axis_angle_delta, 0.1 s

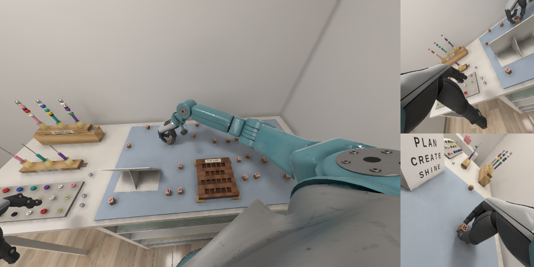R 596 -183 34, 0 0 -100, 68 74 0, 9, tips 15 30 124, 15 64 125, 6 44 74. L 427 256 160, 0 0 -100, -98 20 0, 96, tips 15 12 123, 21 -106 124, 4 -106 125. Base. Head -35 45. Camera 126 -47 551, 58 -41 -71, -57 -82 0

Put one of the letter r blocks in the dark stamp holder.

right position: 0.0 0.0 0.0; gripper: 0.5; thumb: 0.0 0.3 0.0; index: 0.0 -0.4 0.0; middle: 0.0 0.0 0.1
head: 0.1 0.0
